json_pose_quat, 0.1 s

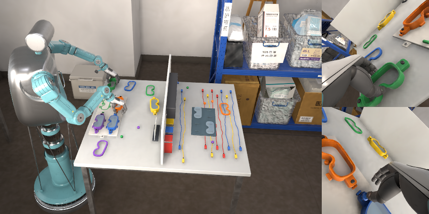R 479 -24 50, -7 2 -100, 99 -13 -7, 31, tips 14 23 124, 21 69 126, 4 69 125. L 516 399 26, 0 0 -100, -93 36 0, 41, tips 15 -18 124, 21 -74 125, 4 -74 125. Base. Camera 195 -1877 1483, 24 76 -60, 95 -30 1
{"right": {"position": [0.479, -0.024, 0.050], "rotation": [0.030, -0.751, -0.659, 0.022], "gripper": 0.031, "thumb": [0.014, 0.023, 0.124], "index": [0.021, 0.069, 0.126], "middle": [0.004, 0.069, 0.125]}, "left": {"position": [0.516, 0.399, 0.026], "rotation": [0.001, -0.566, 0.824, 0.001], "gripper": 0.041, "thumb": [0.015, -0.018, 0.124], "index": [0.021, -0.074, 0.125], "middle": [0.004, -0.074, 0.125]}, "base": [0.000, 0.000, 0.000]}

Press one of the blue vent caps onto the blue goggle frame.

{"right": {"position": [0.477, -0.026, 0.032], "rotation": [0.028, -0.752, -0.658, 0.024], "gripper": 0.030, "thumb": [0.015, 0.024, 0.124], "middle": [0.005, 0.069, 0.125]}, "left": {"position": [0.517, 0.399, 0.025], "rotation": [0.001, -0.565, 0.825, 0.002], "gripper": 0.026, "thumb": [0.016, -0.026, 0.123], "index": [0.021, -0.069, 0.124], "middle": [0.004, -0.071, 0.124]}}
